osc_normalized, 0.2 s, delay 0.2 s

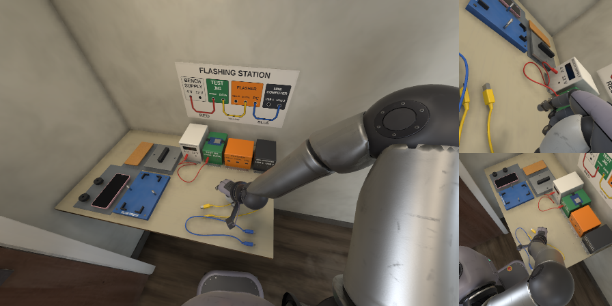R 384 32 89, 8 2 -100, 68 73 7, 61, tips 13 -11 103, 13 89 104, 5 36 62, -8 34 55. Base. Camera 129 3 622, 67 4 -75, 5 -100 0

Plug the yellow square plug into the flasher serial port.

[0.000, 0.000, 0.000, 0.000, 0.000, 0.000, -0.51, 0.000, 0.000, 0.000, 0.000, 0.000, 0.000, 0.000, 0.000, 0.000, 0.000, 0.000, 0.000, 0.000, 0.000, 0.000]
